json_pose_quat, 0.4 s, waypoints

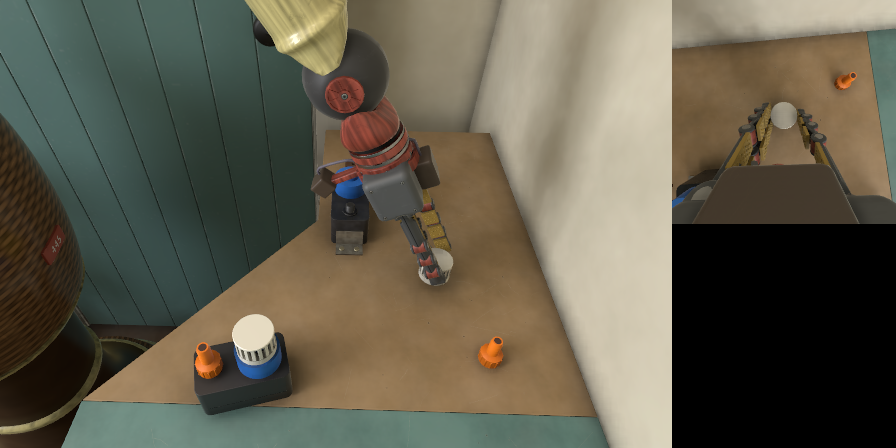R 749 -102 51, 43 -7 -90, -14 -99 0, 40. Camera 592 -479 498, 5 71 -71, 100 -7 0
{"arm": {"position": [0.749, -0.102, 0.051], "rotation": [0.018, 0.972, -0.070, 0.222], "gripper": 0.040}}

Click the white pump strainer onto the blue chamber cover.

{"arm": {"position": [0.714, -0.053, 0.120], "rotation": [0.011, 0.974, -0.037, 0.223], "gripper": 0.031}}
